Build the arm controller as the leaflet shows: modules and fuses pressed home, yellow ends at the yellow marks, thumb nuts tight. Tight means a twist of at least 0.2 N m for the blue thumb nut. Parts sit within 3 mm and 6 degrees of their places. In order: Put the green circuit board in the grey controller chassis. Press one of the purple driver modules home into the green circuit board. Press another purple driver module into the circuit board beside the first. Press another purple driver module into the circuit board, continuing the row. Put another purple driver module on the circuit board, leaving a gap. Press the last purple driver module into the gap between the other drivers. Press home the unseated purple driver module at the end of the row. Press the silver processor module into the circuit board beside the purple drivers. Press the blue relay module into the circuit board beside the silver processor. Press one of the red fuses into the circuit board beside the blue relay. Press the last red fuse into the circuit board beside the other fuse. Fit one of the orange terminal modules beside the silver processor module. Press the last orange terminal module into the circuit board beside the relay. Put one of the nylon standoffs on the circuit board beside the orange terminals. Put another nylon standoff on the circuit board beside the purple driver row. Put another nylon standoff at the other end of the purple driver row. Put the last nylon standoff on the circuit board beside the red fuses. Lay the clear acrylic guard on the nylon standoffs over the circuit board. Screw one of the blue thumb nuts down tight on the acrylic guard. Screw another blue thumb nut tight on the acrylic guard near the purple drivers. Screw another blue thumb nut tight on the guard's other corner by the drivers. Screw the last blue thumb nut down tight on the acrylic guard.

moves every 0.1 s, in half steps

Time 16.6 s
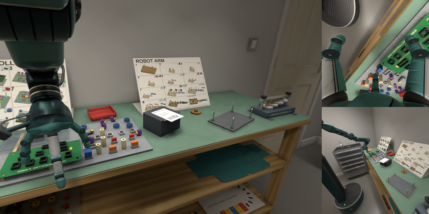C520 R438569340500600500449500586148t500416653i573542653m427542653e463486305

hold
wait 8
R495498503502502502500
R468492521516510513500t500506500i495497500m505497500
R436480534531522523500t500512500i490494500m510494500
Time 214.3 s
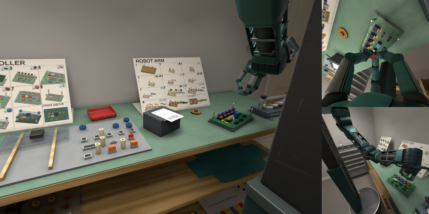C520 R596553448471596496566517427000t500487652i505503648m495503648e582508389

R468514457516448483500
R489522476529440466500
R515526500539438448500
R534524517544438438500
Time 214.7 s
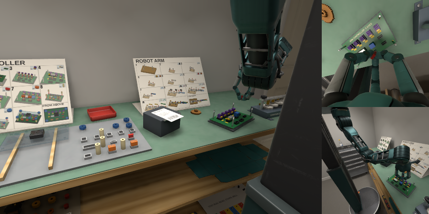C520 R597558446500599513594504465000t500487652i505503648m495503648e574518383

R541516519540438431500
R541506512532438426500
R535496500520436423500
R528490487508438424500
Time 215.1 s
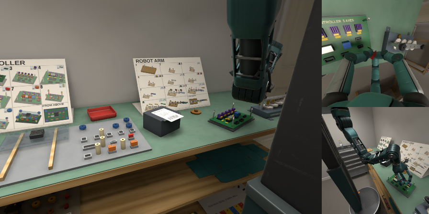C520 R606558448538582542589455507000t500487652i505503648m495503648e565527376

R520486475498442425500
R510482465489446428500
R502480458480450433500
R492480454472450435500
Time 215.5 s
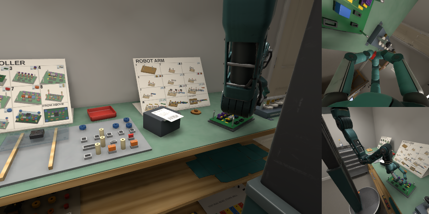C520 R608554440556562555546422543000t500487652i505503648m495503648e555534367

R483482451465450442500
R473484447460450445500
R463490447454446451500
R452496446447442458500
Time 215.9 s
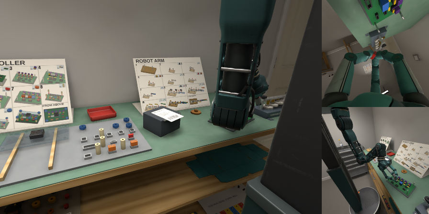C520 R602551429556558559492433574000t500487652i505503648m495503648e546539357

R441504445443438463500
R432512441436436469500
R425518439432432475500
R422522436430428482500
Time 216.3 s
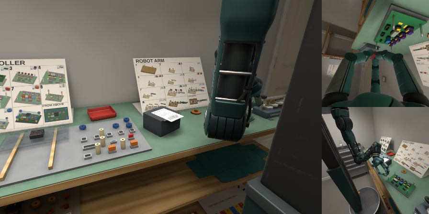C520 R586554415541575552441478578000t500487652i505503648m495503648e539541346

R419526435428426489500
R419526435428426491500
R419524441433422493500
R416520452442420495500
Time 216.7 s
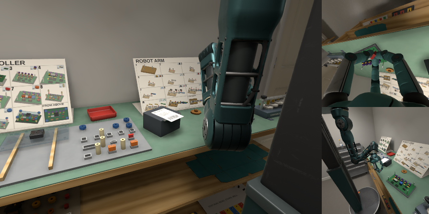C520 R568559401524593526407514534000t500487652i505503648m495503648e537542336

R405514489465416496500
R392510524487412498500
R379508537498410501500
R366506533501410504500
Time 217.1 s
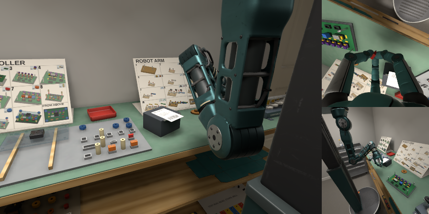C520 R544561405510596527407519469000t500487652i505503648m495503648e539542330

R353506520499410504500
R344506508501410504500
R339508493501410504500
R335508479499408504500
